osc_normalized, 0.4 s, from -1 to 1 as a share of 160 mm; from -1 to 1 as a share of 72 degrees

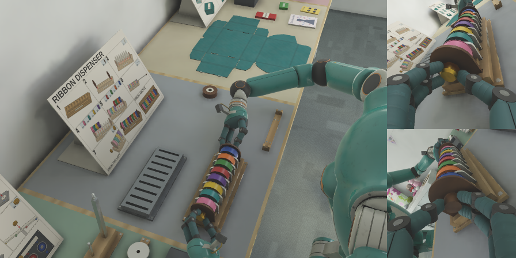R 460 -108 835, -20 96 -21, 65 -3 -76, 15, tips 0 -17 145, 12 15 146, -12 17 146. L 454 178 832, 40 -90 -16, -75 -22 -62, 16, tips 0 16 144, 12 -19 147, -12 -17 147. Base. Camera 236 762 1750, 28 -68 -68, -93 -37 -1

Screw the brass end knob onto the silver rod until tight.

[0.000, 0.000, 0.000, 0.000, 0.000, 0.000, 1.00, 0.000, 0.000, 0.000, 0.000, 0.000, 0.000, 0.000, 0.000, 0.000, 0.005, 0.000, 0.001, 0.002, 0.005, -0.032, 0.71, 0.000, 0.107, 0.040, 0.000, -0.105, 0.034, 0.000, -0.087, 0.027, 0.000, 0.000, 0.000]
